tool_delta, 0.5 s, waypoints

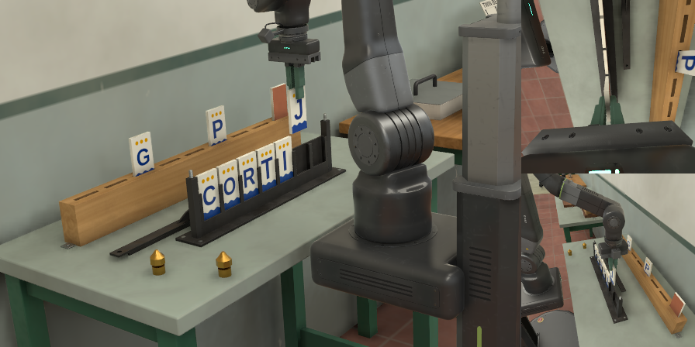R 49 450 1898, 0 100 0, -78 0 62, 7. Base. Camera 671, -2 32 95, 100 7 0

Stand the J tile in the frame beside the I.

R500501547500500500499 B500500500
